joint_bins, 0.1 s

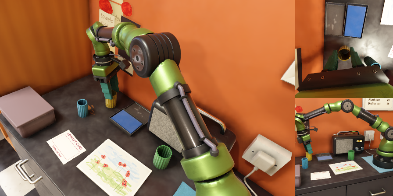R joints 18 55 -3 57 -35 95 -64, 485 -207 70, -23 -7 -97, -30 96 0, 39. Camera 87 183 536, 40 -65 -65, -77 -62 15

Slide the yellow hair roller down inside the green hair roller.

128 123 127 127 125 136 123 78
